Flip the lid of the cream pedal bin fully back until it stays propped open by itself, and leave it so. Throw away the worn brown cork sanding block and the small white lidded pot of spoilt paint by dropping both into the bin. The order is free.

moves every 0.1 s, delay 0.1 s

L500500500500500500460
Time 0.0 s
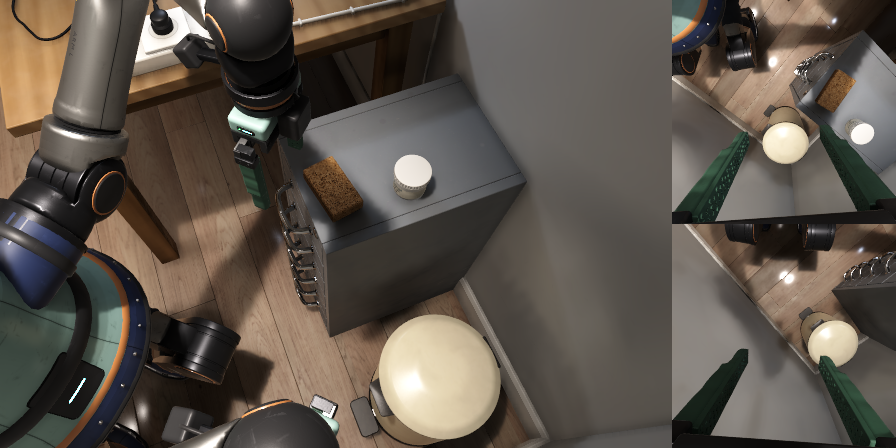C564 R496640247500600499540501592080e431605229 L485635328500600500540500592080e443598381

L498505506499500500460
L495514516498500500460
L492523526497500499460
L490531532497500498460e492545537
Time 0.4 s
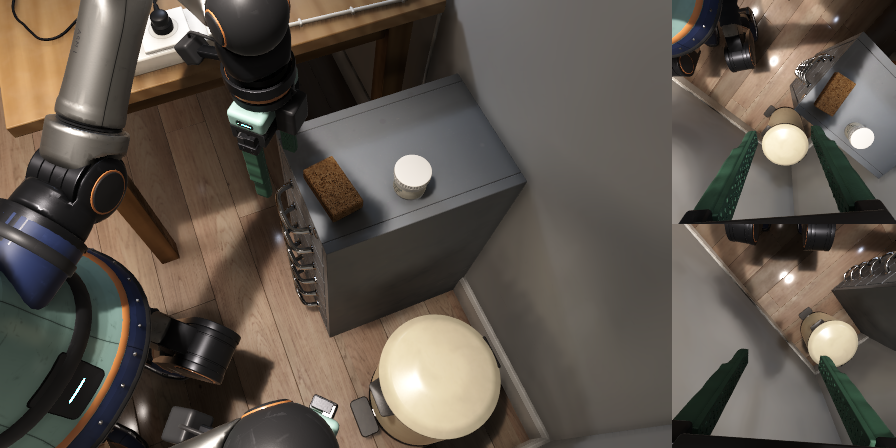C564 R496640247500600499539501592080e431605229 L484639333500600498540501592056e443602385

L490537530497500498460e496553534
L492540523498501499460e506561527
L495538516500501499467
L499530507501501499500
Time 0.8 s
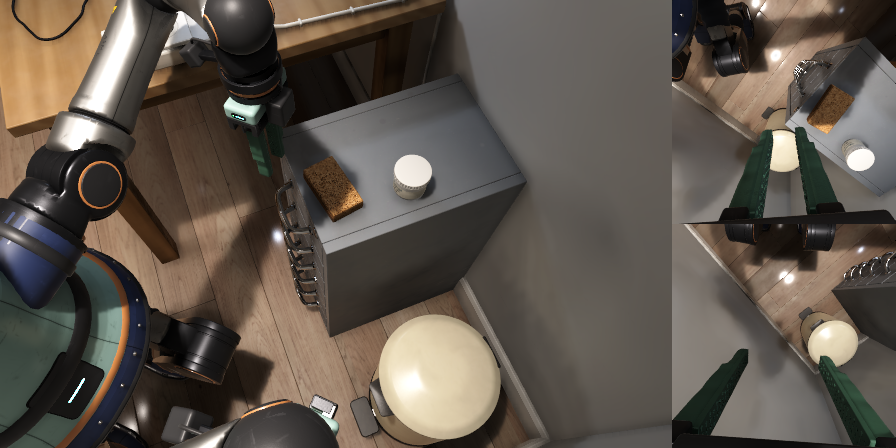C564 R496640247500600499540501592080e431604229 L480657345504600494541504591015e444633401

L501522501e511529501
L501518499501500500500e504516501
L501517498501501499500e500509502
L501518498501501499500e493500503
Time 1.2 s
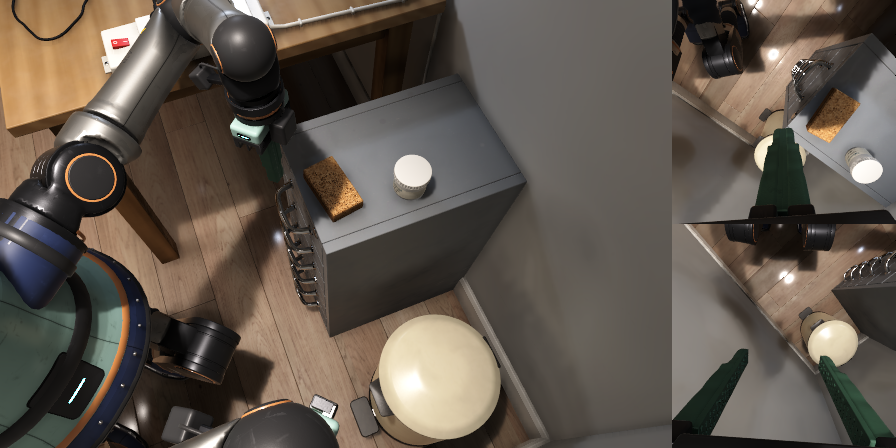C564 R496640247500600499540501592080e431604229 L481665344505600494542503591000e447641401

L503523495501501498500
L507534486503501498500
L510543478504502498500
L512546472503501497500
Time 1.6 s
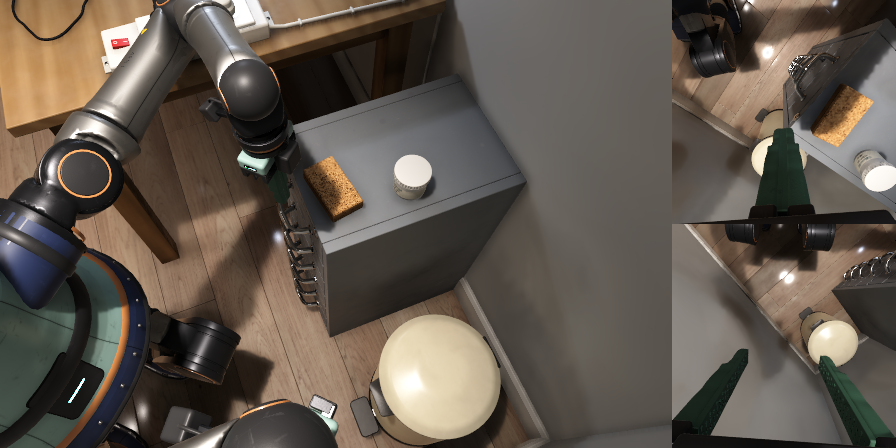C564 R496640247500600499540501592080e431605229 L483677340507600498544499590000e447642401

L512544470503499496500
L513543469503498495500
L513542469502496494500e526530475
L513542469502494493500e522525475
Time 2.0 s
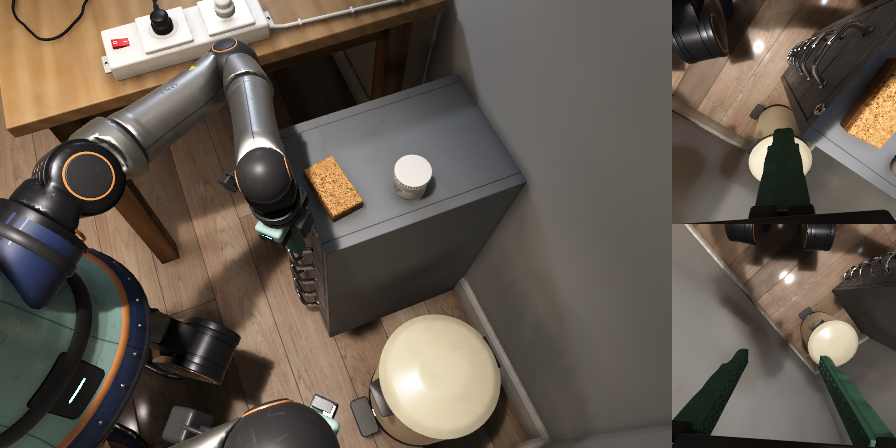C564 R496640247500600499540501592080e431605229 L489699325514599503541492591000e464662390

L514542468501492492500e520528471
L514541468500490491500e517526472
L514540468499488490500e514525471
L515539468498486489500e511527468
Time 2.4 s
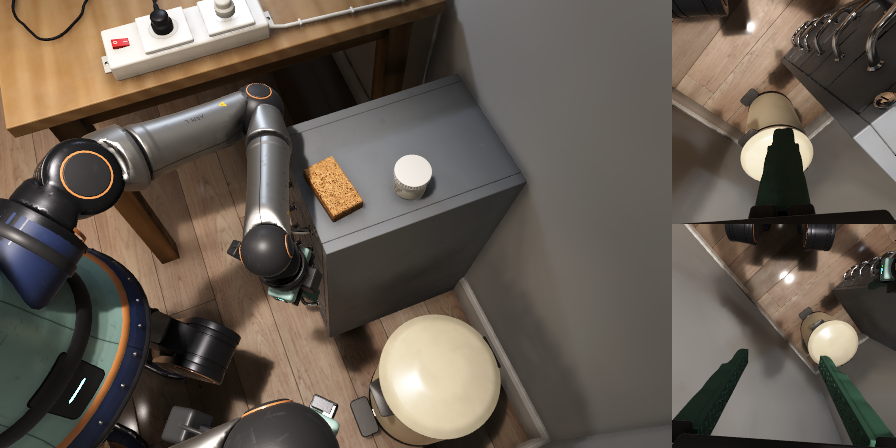C564 R496640247500600499540501592080e431605229 L494715313524597506529487595000e471671380

L514539468498486489500
L514540468498485488500
L514539469498485488500
L514539469498485489500
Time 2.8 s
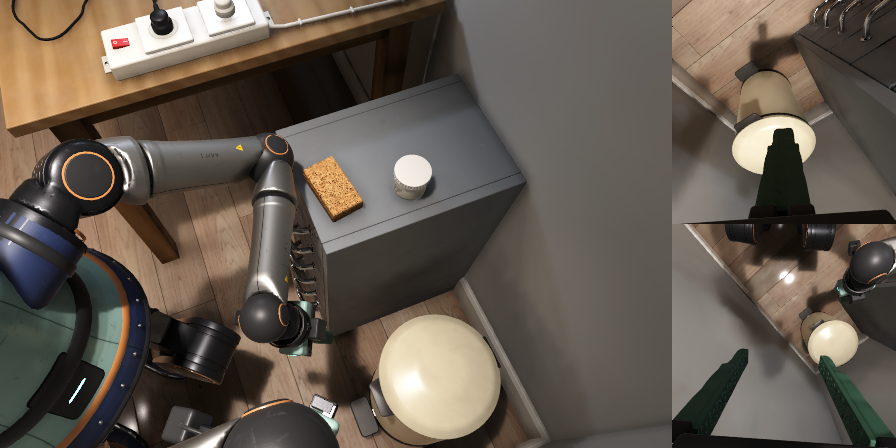C564 R496640247500600499540501592080e431605229 L501732298538592510505487599000e475684365

L514539469498484489500
L514538470498485488500
L513538470498485488500
L512536472497486489500
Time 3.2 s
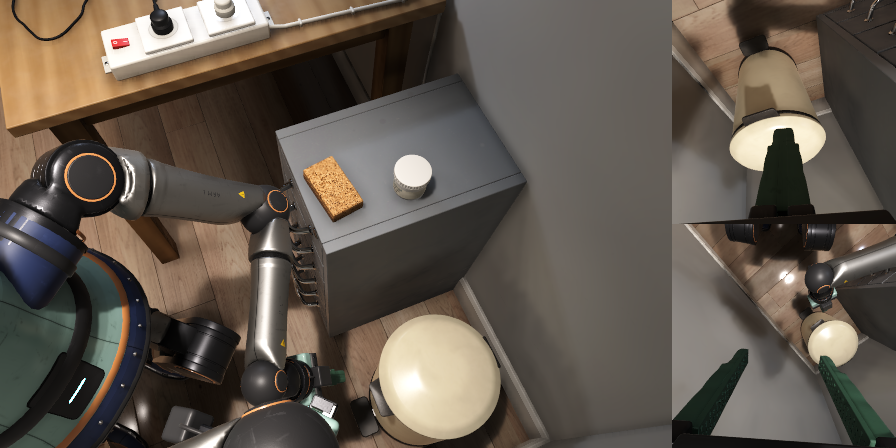C564 R496640247500600499540501592080e431605229 L507748284550585517481491598000e473696347

L511532475498488491500e491512462
L509524482499490493500
L506515490499494495500
L503508496499497498500
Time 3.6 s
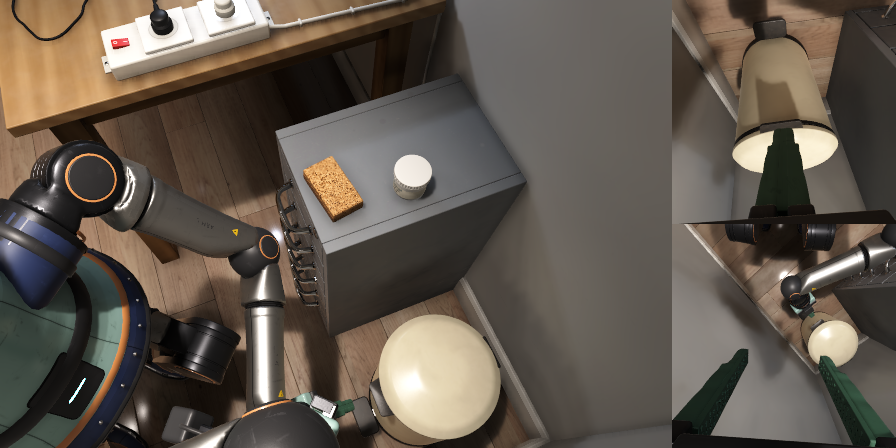C564 R496640247500600499540501592080e431605229 L511761274556579525463497593000e469702330

hold
hold
hold
hold
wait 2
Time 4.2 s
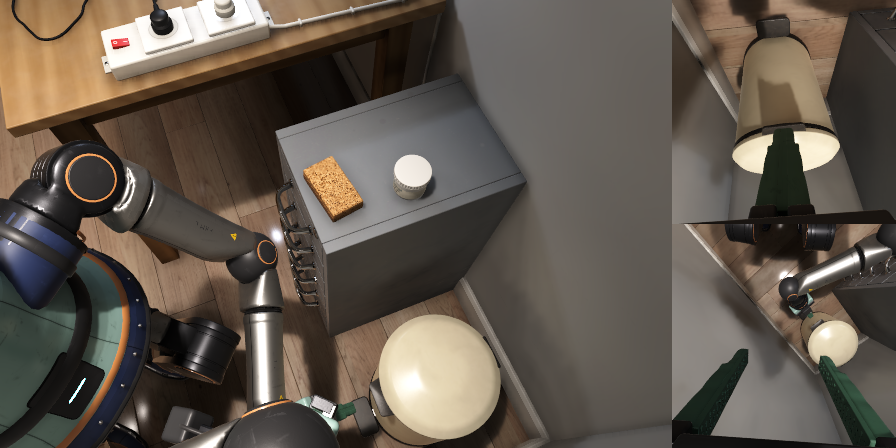C564 R496640247500600499540501592080e431605229 L512762273556579525462498592000e468703328

hold
L506512503
L513525505
L517533506
L519535506
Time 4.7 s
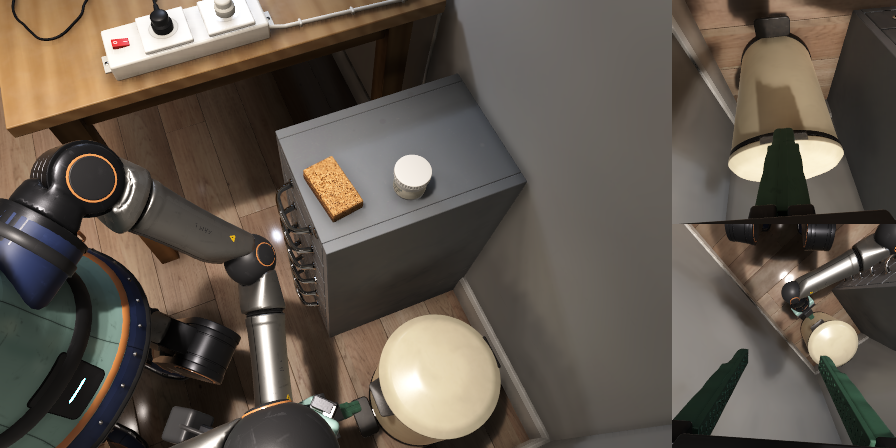C564 R496640247500600499540501592080e431605229 L515769275556579525461498592000e467704328

L520530507
L519520507
L517503506
L511487504499501499500e509493509
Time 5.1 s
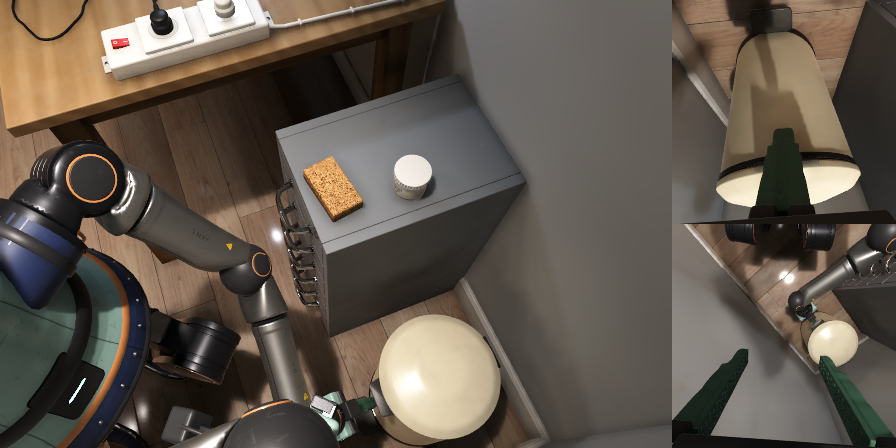C564 R496640247500600499540501592080e431605229 L524780278556579526461498592000e466704323

L507476502
L507469503499501498500
L512459504498502497500
L516453507498502496500
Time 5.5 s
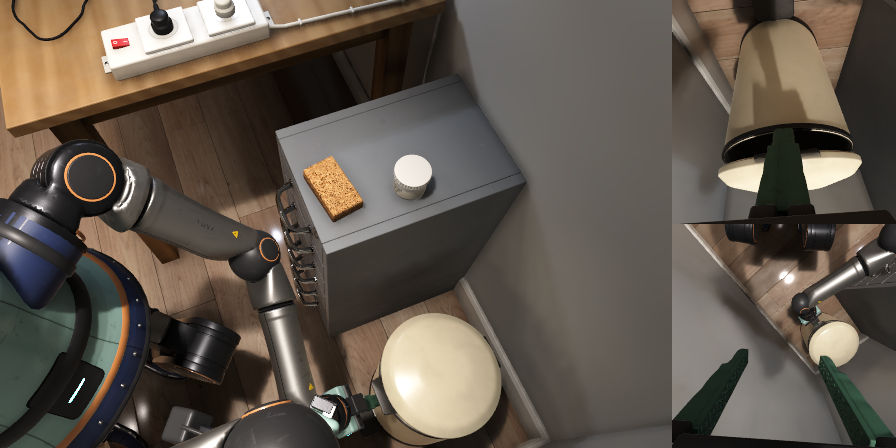C564 R496640247500600499540501592080e431604229 L527766279559578522464501593000e470701331

L522450509498502496500e517482522
L526451511499502496500
L531453513499503495500
L533455514498503495500
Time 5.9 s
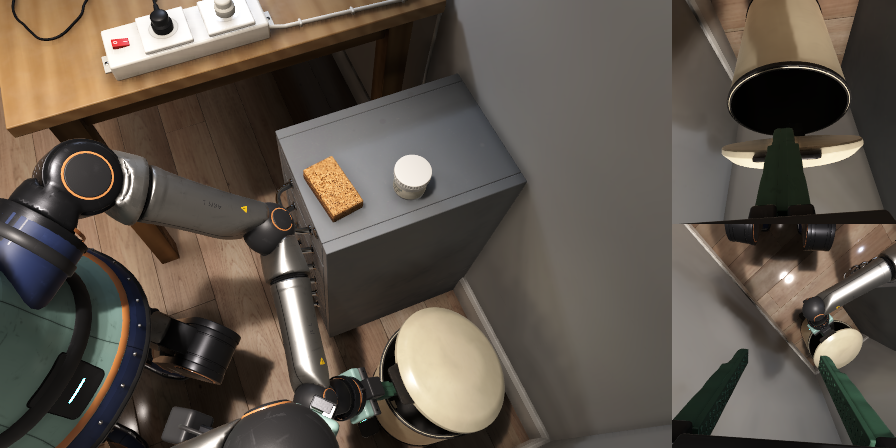C564 R496640247500600499540501592080e431605229 L535748282563575518468505594000e475695338

L536458515498503496500
L539461516498503496500
L540466516498503496500e510480514
L542469517498503496500e509480513
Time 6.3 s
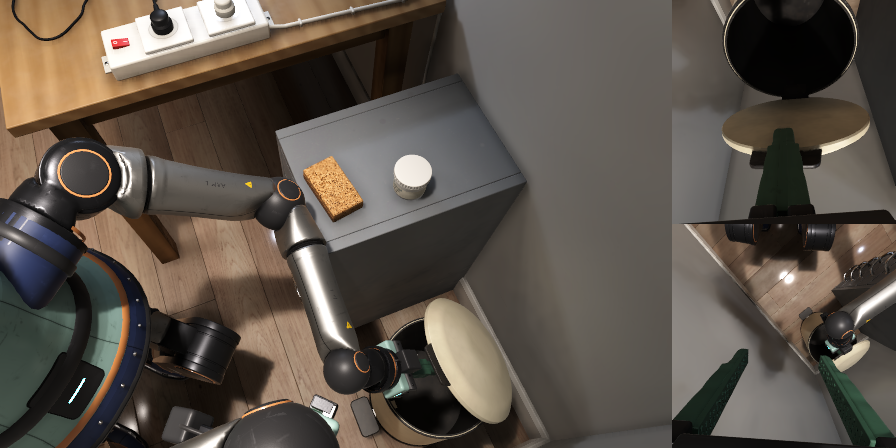C564 R496640247500600499540501592080e431605229 L551730288569571512473510596000e480687346

L544473518498503496500e507482510
L546476519498503495500
L544484517498504496500
L543488517498504496500
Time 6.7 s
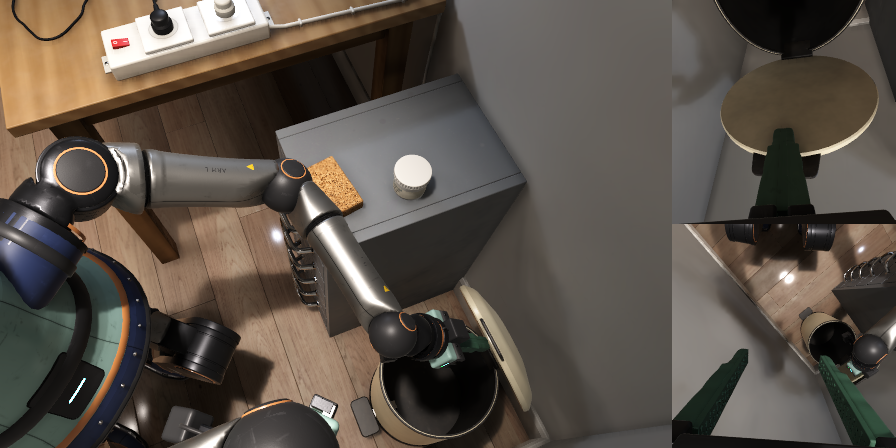C564 R496640247500600499540501592080e431605229 L570719296574567506478514597000e483679350

L537493515498503496500
L532496513498502497500
L525499510499502498500
L519499507499502498500
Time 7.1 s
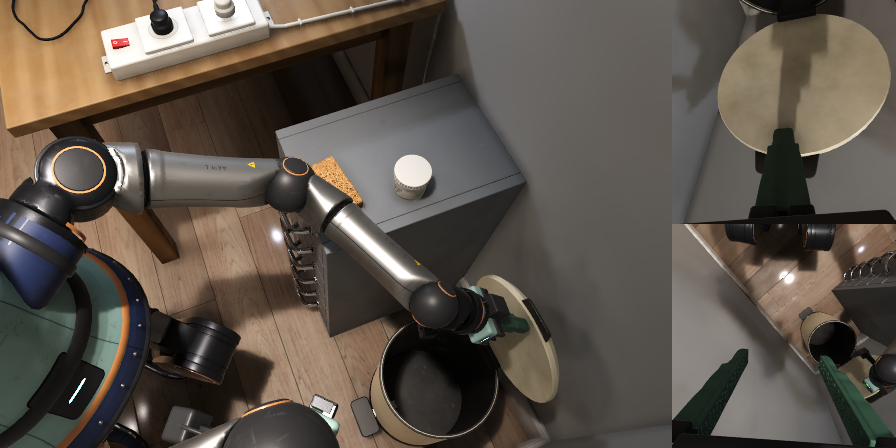C564 R496640247500600499540501592080e431605229 L586716302577564502483518597000e485676348

L510500504
L504499502
hold
hold
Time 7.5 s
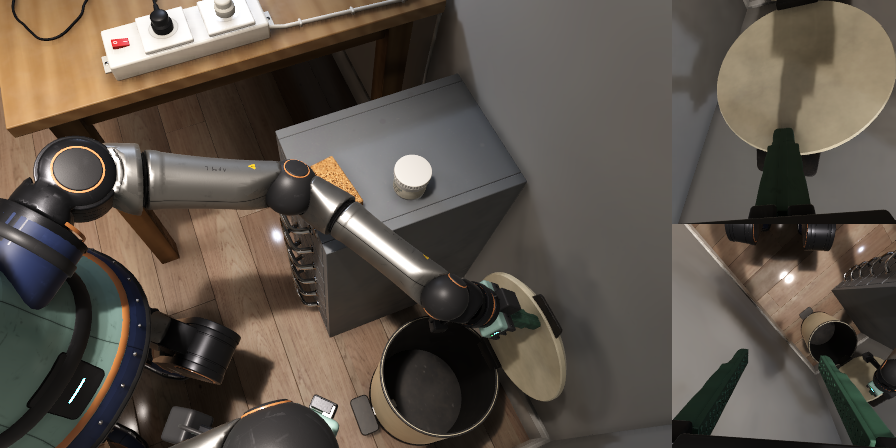C564 R496640247500600499540501592080e431605229 L589716303578563500485519597000e486675347

L490493499
L478485498501500501540
L471474505501501505540
L470467516501502509540e497482531
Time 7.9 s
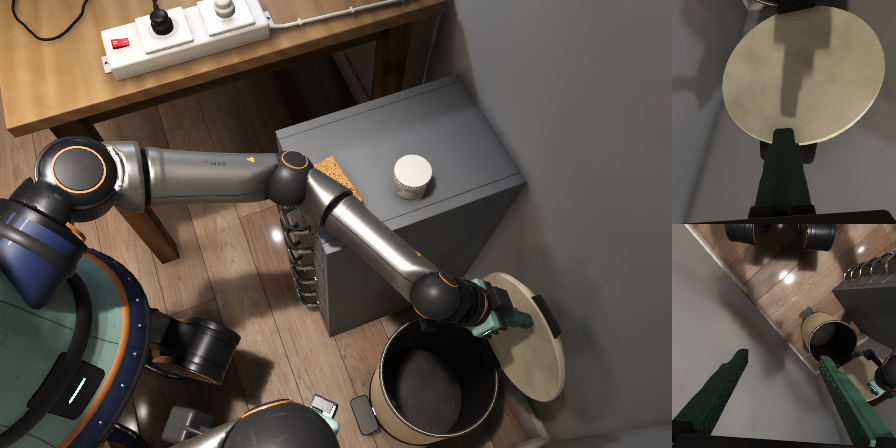C564 R496640247500600499540501592080e431605229 L583711303577564500485518597003e485675350

L474463526502502511540e498475530
L477463532502503513540e498474526
L478464535502503515540e496478522
L477465537502502515540e495480519
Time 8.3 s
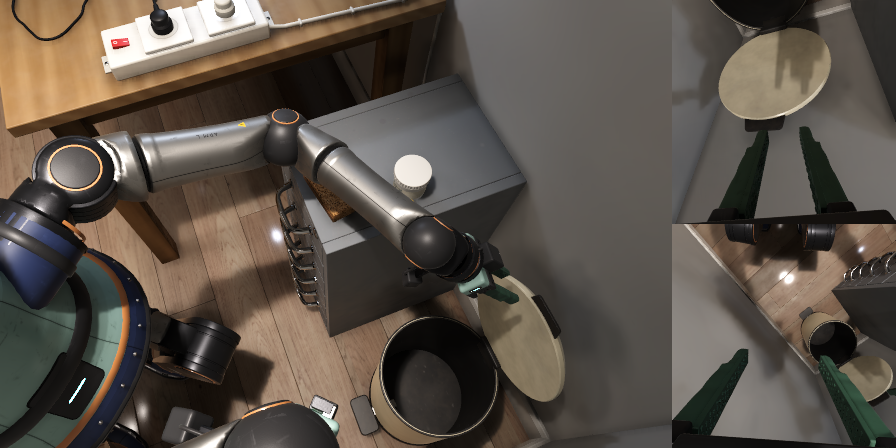C564 R496640247500600499540501592080e431605229 L571693317563578499486512598043e483664366

L474469538502502514536e494480519
L471473540502502514500
L468479542501500515500
L465485544501499515500
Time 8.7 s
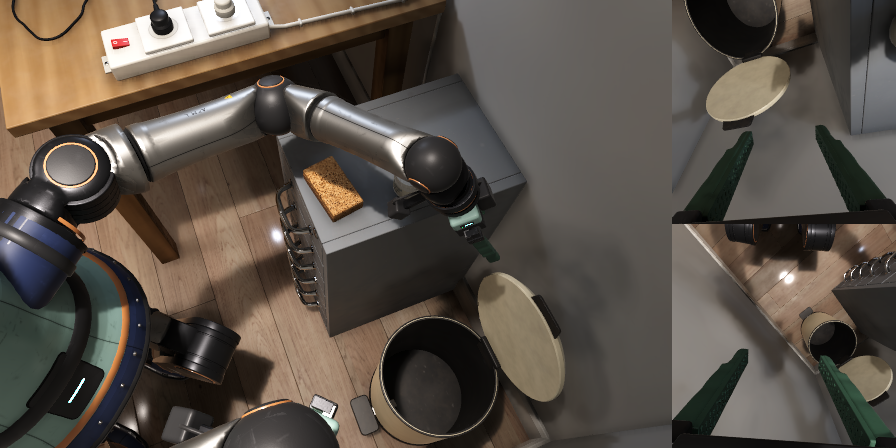C564 R496640247500600499540501592080e431604229 L559681334546589500487507599079e479657374

L462491544502498514500
L460495544502498513500
L460499542501498512500
L463501539501497511500
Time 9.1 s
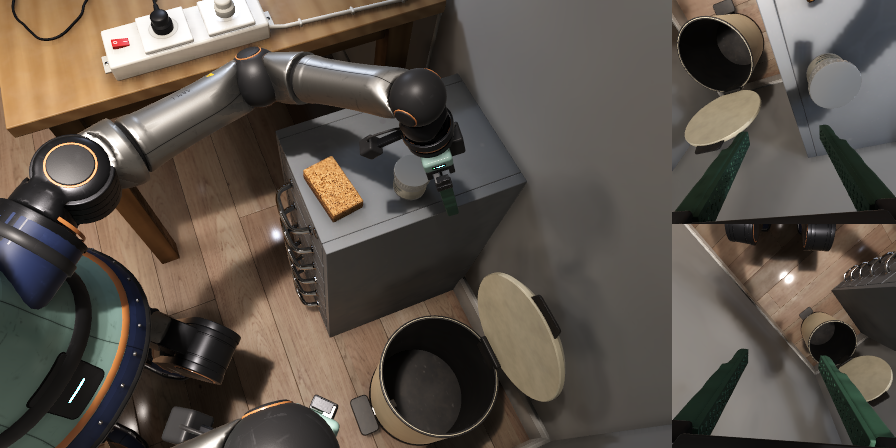C564 R496640247500600499540501592080e431604229 L545679351531595502484503599079e473654382

L471501530501498509500
L479501521501499507500
L489501511
L497500503500499502500
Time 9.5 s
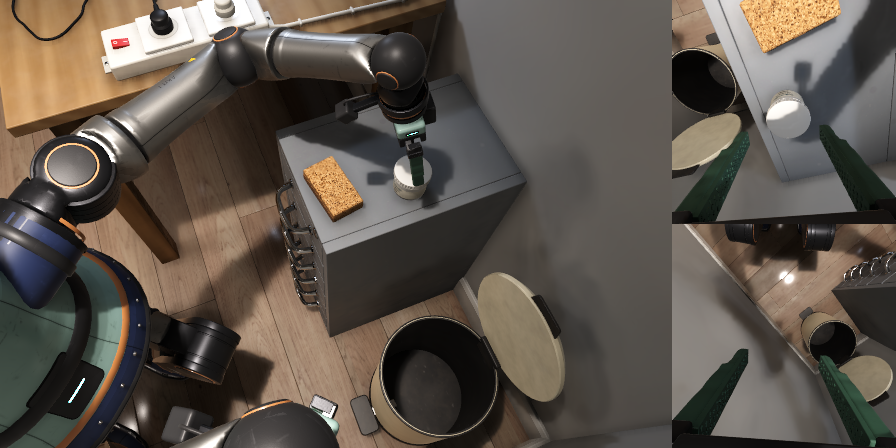C564 R496640247500600499540501592080e431604229 L534679363520598504481500598079e465652390

hold
hold
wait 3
L500500499
hold
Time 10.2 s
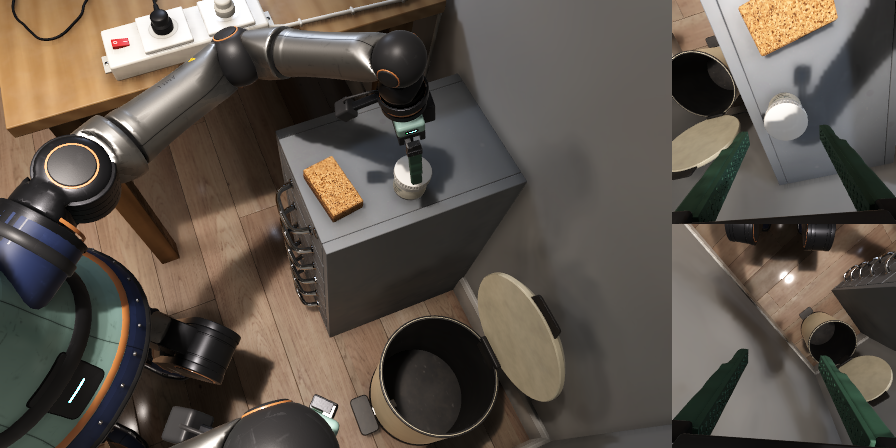C564 R496640247500600499540501592080e431604229 L533679363519598504480500598079e465652391

hold
hold
L503511502
L506522503
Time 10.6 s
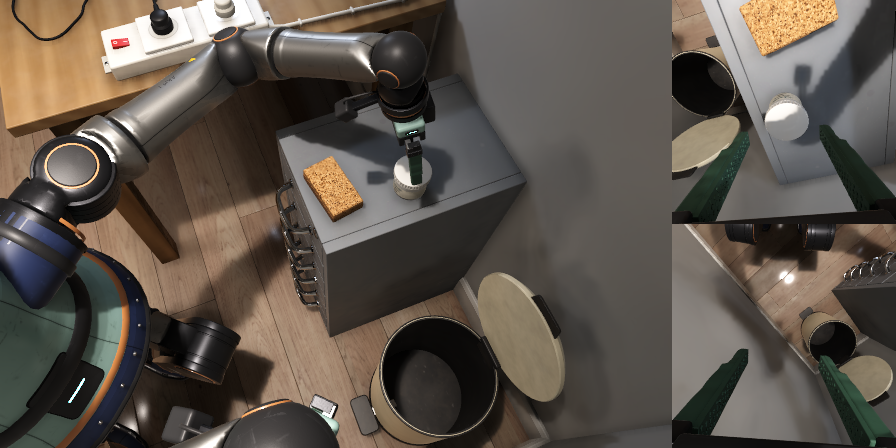C564 R496640247500600499540501592080e431604229 L534680363519598504480500598079e465652390

L507529504
L507530503
L507531503
L506529502
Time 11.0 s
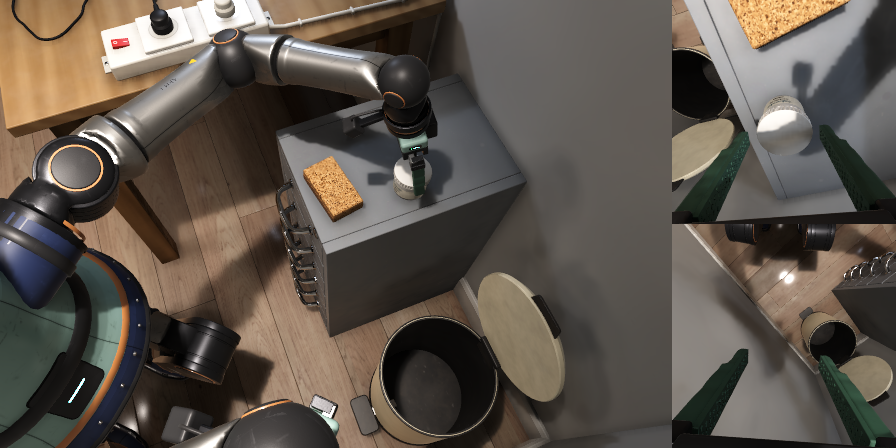C564 R496640247500600499540501592080e431604229 L537692364519598504480500598079e464654391

L504525501
L503518500
L502510500
L501503500
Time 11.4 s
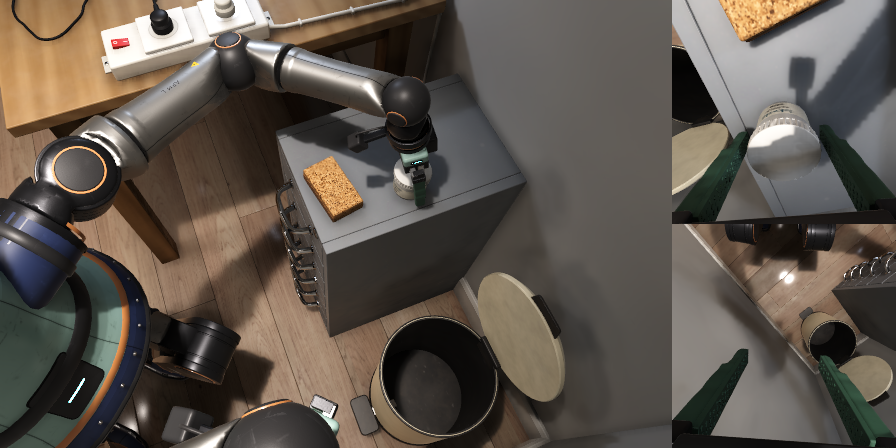C564 R496640247500600499540501592080e431604229 L538702364519598504480500598079e463656392

hold
L500500500501500499460
L500500500501500499460
L500500500500500500460
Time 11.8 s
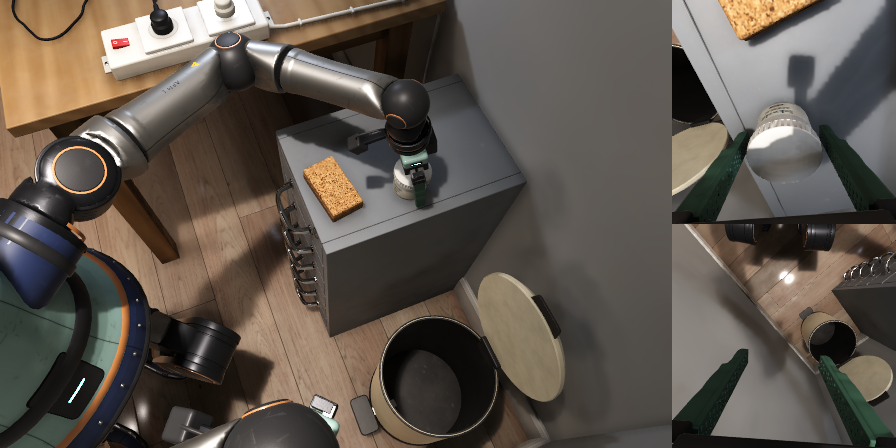C564 R496640247500600499540501592080e431604229 L539702364520598504480500598074e463656392

L500500500500500500460
L500500500500500500490
L500500500500500500490
L500500500500500500490
hold
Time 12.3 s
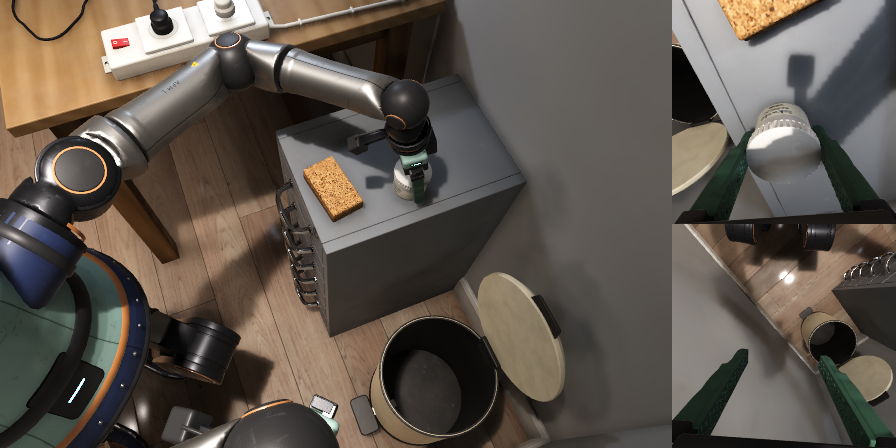C564 R496640247500600499540501592080e431604229 L539702364520598504480500598064e463656392

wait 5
L501487497
L502475491
L505477474500499498500e515498488
L508489457501498496500
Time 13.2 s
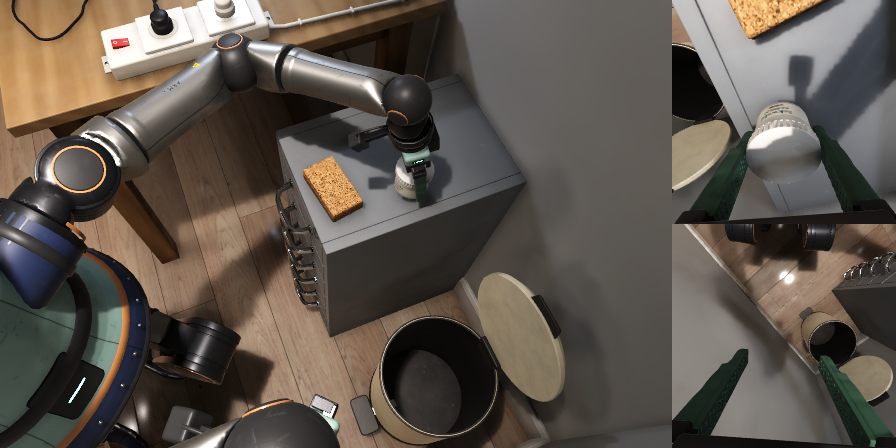C564 R496640247500600499540501592080e431604229 L539697363520598504480500598064e465656390

L510499447501498495500
L511505447501498495500
L511509446501498495500
L510513446501498495500
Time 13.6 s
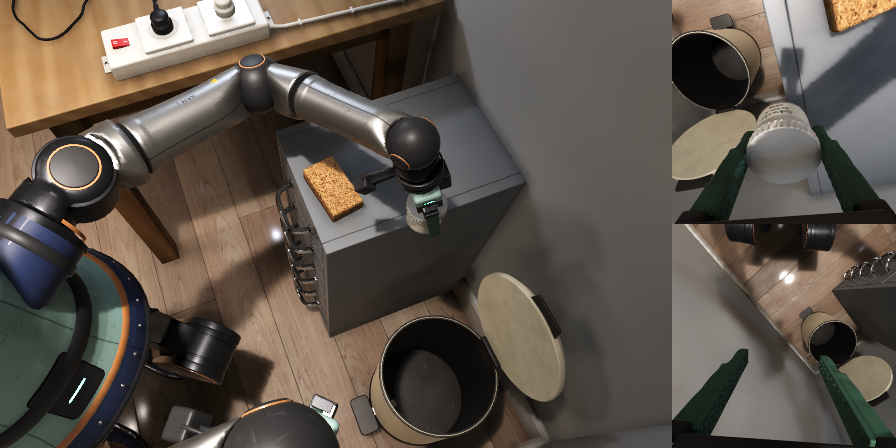C564 R496640247500600499539501592080e431605229 L543695342526596506477500597064e474658381

L509518450501498495500
L509524452501499495500
L509530456501499496500
L508535460501499496500
